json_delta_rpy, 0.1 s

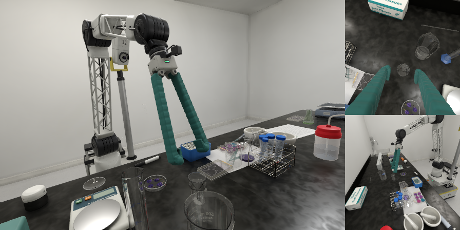R 871 177 161, 34 7 -94, 15 -99 -2, 87. Camera 1257 -84 372, -86 47 -20, 49 87 -8

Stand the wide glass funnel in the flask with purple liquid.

{"arm": {"position": {"x": 1.0, "y": -1.2, "z": -1.5}, "rotation": {"roll": 0.0, "pitch": -0.1, "yaw": 0.3}}}
